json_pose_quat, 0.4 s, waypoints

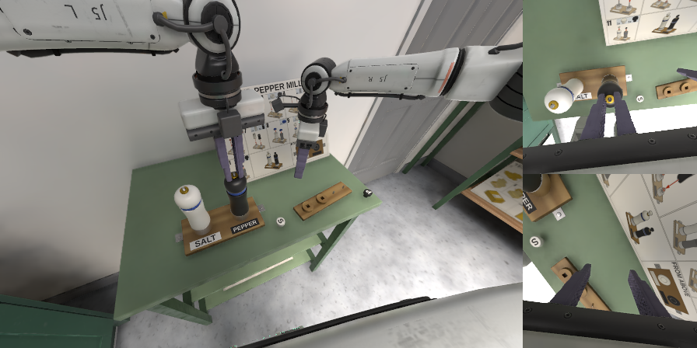R 518 -221 86, 0 0 -100, 90 -43 0, 72. L 429 -13 187, 0 0 -100, 21 -98 0, 16. Base. Camera 149 -17 469, 68 -14 -72, -21 -98 0
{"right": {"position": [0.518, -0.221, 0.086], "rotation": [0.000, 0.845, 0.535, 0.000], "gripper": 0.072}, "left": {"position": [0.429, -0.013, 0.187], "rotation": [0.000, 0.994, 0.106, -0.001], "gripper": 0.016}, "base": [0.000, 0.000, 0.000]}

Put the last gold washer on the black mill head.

{"left": {"position": [0.428, -0.013, 0.187], "rotation": [0.001, 0.994, 0.106, 0.000], "gripper": 0.040}}
